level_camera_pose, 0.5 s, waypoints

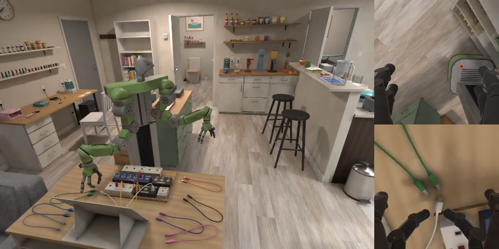R -653 918 1072, 0 100 0, 38 0 93, 126, tips 18 -83 143, 18 82 143, -18 19 147, -18 -20 147. L 138 874 1555, 0 100 0, -79 0 -61, 126, tips 18 74 147, 18 -74 147, -18 -74 147, -18 74 147. Base. Camera 1775, -2 43 90, 100 4 0
R337729518500600500538500593126t500500500i500500500m500500500r500500500 L535718639500600500421500439126t500500500i500500500m500500500r500500500 B500500500

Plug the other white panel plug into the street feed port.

R344740516491600503531500595126m500499499
